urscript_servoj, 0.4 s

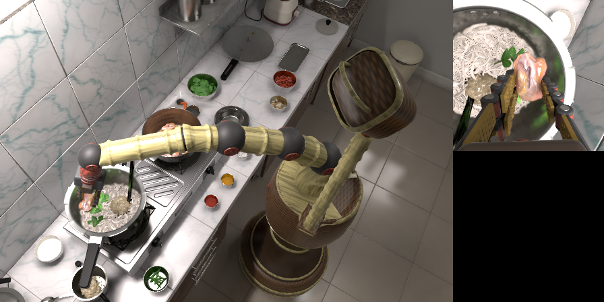R joints -39 49 7 39 0 68 -76, 712 555 332, 21 18 -96, 88 39 27, 34. Torso joints 257. Base. Camera 63 855 1618, 21 -48 -85, -88 -47 4
servoj([-0.6812, 0.8590, 0.1256, 0.6839, 0.0032, 1.1866, -1.3224])
rq_move(190)
set_torso([0.257])
set_base([0.000, 0.000, 0.0000])

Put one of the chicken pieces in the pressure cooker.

servoj([-0.6776, 0.8472, 0.2186, 0.7713, 0.0052, 1.0144, -1.3273])
rq_move(193)
set_base([0.000, 0.000, 0.0003])
